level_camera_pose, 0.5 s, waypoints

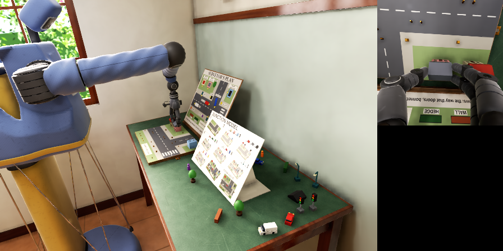R -145 621 1524, -2 100 -1, -35 0 94, 50, tips 0 -37 176, 15 35 178, -15 36 178. Base. Camera 702, -4 39 92, 100 10 0
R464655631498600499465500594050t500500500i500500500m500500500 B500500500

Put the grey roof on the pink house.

R464655631498600499465500594056t500496500i500504500m500504500
